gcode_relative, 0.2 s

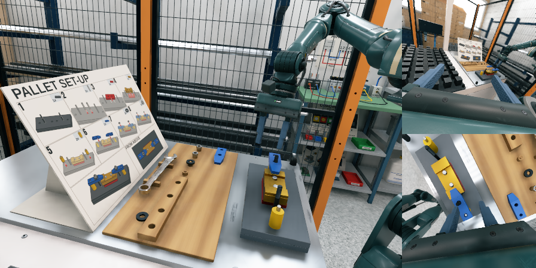R 281 -381 123, 24 17 -96, 56 -83 0, 46. L 439 278 287, 31 -95 -7, -95 -31 3, 110. Base. Camera 751 78 376, -46 -81 -37, -88 46 8

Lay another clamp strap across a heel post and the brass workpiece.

T1 G91 G1 X6.1 Y-14.7 Z-3.3 A0.0 B0.1 C-18.9 S45.7
